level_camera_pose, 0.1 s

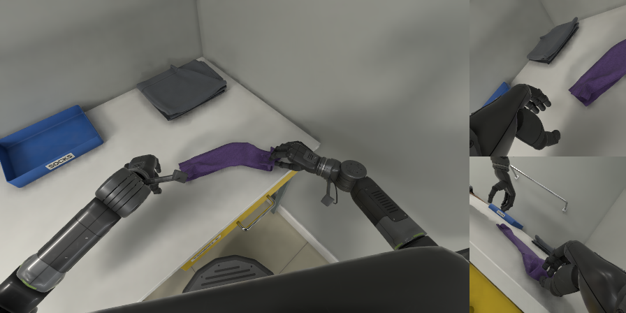R 135 609 386, -62 71 35, -61 -71 35, 8, tips 15 36 125, 21 62 125, 4 55 126, -13 51 122, -28 54 110. L -221 558 289, -2 100 9, 26 9 -96, 48, tips 15 -15 125, 21 -79 125, 4 -78 125, -13 -79 121, -27 -81 109. Base. Head -10 56. Camera 1433, 0 83 55, 100 0 0
R534652347438571535439429535008t500500500i500500500m500500500r500500500l500500500 L445640322498600509526509404048t500500500i500500500m500500500r500500500l500500500 B500500500 E500500

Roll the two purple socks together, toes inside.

R533653347438571535439429535000t500506500i500497500m500494500r500496499l500495499 Li500500499m500501500
